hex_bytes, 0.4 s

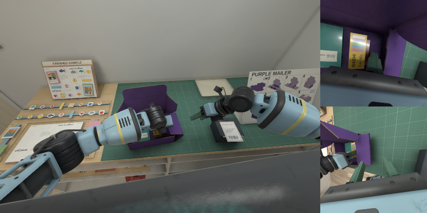R 177 478 363, -49 84 25, 85 40 33, 52. L 20 579 377, 18 91 38, 97 -24 11, 0. Base. Camera 630, 0 74 67, 100 0 0

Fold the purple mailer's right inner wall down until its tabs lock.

8008008008008008008677E27FE945800800800FF2800800800
